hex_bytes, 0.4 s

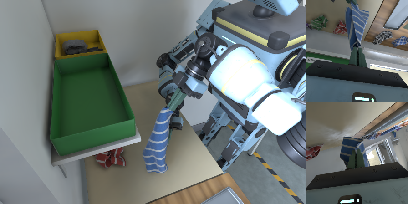R 66 666 505, -24 40 -89, 92 -19 -33, 2. L 69 398 448, -46 87 -18, 36 0 -93, 2. Base. Camera 1553, 1 65 76, 100 -1 0

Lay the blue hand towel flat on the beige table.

81F76C763A018329E6FFF82E846855800800800FAF800800800
